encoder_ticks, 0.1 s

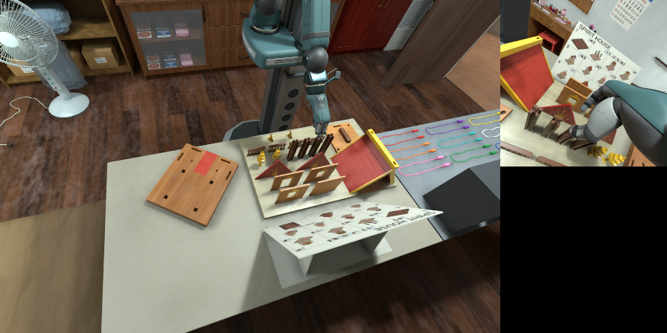R joints -91 30 115 -3 13, 25 553 991, -14 2 -99, 16 99 0, 21, tips 15 22 124, 15 72 126, 6 44 74. Torso joints 708. Base. Camera 460 1011 1588, -21 -51 -84, -96 27 8
1008,2391,3360,2012,2198,21,15,22,124,15,72,126,6,44,74,708,0,0,2048

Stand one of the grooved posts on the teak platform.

1007,2390,3362,2012,2198,21,15,21,124,15,72,125,6,44,74,708,3,0,2100
